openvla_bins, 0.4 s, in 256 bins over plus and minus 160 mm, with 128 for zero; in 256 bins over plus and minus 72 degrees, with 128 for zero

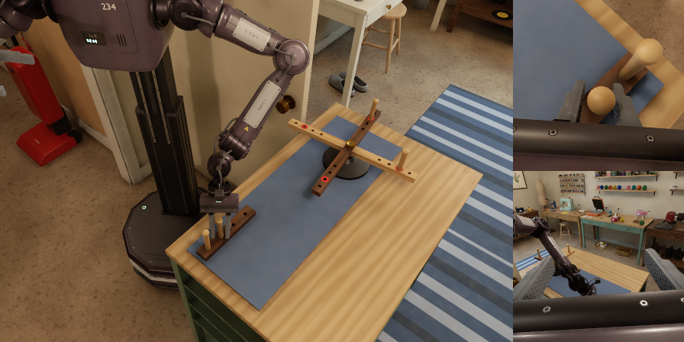R -500 -199 845, 99 12 -1, -9 70 -71, 110. L -108 187 1219, 0 98 21, -100 -1 0, 33. Base. Camera 1087, 0 -67 -74

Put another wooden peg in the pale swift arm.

128 128 128 128 128 128 255 129 129 127 128 128 128 0 128 128 128
